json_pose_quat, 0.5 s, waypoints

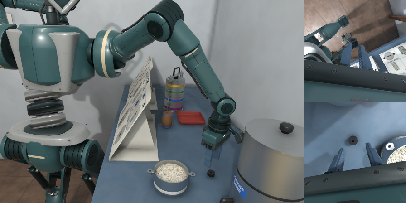R -118 -622 75, 2 0 -100, -81 59 -1, 50. L 281 110 321, -1 0 -100, 80 -59 -1, 18. Base. Camera -739 -478 521, 92 11 -38, 14 -99 5
{"right": {"position": [-0.118, -0.622, 0.075], "rotation": [0.007, -0.454, 0.891, -0.005], "gripper": 0.050}, "left": {"position": [0.281, 0.110, 0.321], "rotation": [0.003, -0.893, -0.450, 0.002], "gripper": 0.018}, "base": [0.000, 0.000, 0.000]}

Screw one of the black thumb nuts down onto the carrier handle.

{"right": {"position": [-0.113, -0.628, 0.018], "rotation": [0.006, -0.455, 0.891, -0.009], "gripper": 0.040}}
